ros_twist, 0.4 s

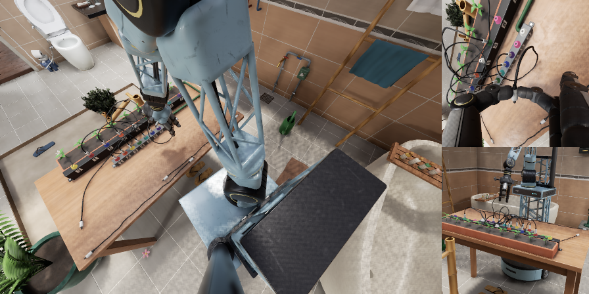R 593 122 213, 39 15 -91, -71 -58 -40, 4, tips 0 -16 157, 30 101 174, 0 12 160, -30 95 176. Base. Camera -8 163 830, 39 -30 -87, -61 -79 0

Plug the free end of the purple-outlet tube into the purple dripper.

twist: {linear: {x: 0.059, y: -0.053, z: 0.001}, angular: {x: -0.18, y: -0.18, z: 0.00}}
gripper: {position: 0.000}
thumb: {thumb_x: 0.000, thumb_y: 0.000, thumb_z: 0.000}
index: {index_x: 0.000, index_y: 0.000, index_z: 0.000}
middle: {middle_x: 0.000, middle_y: 0.000, middle_z: 0.000}
ring: {ring_x: 0.000, ring_y: 0.000, ring_z: 0.000}
cmd_vel: {linear: {x: 0.000, y: 0.000}, angular: {z: 0.000}}
